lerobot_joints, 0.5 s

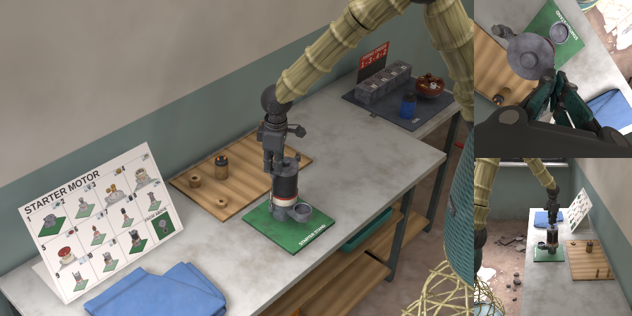R joints 152 -9 -3 116 15 -36 2, 660 -193 240, 1 0 -100, 22 98 0, 3. Torso joints 613. Camera 689 1177 1358, 4 -78 -62, -100 -5 0
{"j1.pos": 151.6, "j2.pos": -8.8, "j3.pos": -2.8, "j4.pos": 116.1, "j5.pos": 15.5, "j6.pos": -36.2, "j7.pos": 1.8, "grip.pos": 2, "t1.pos": 613.3}

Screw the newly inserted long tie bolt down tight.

{"j1.pos": 151.7, "j2.pos": -10.1, "j3.pos": -3.6, "j4.pos": 115.9, "j5.pos": 17.6, "j6.pos": -36.9, "j7.pos": 5.7, "grip.pos": 0, "t1.pos": 613.7}
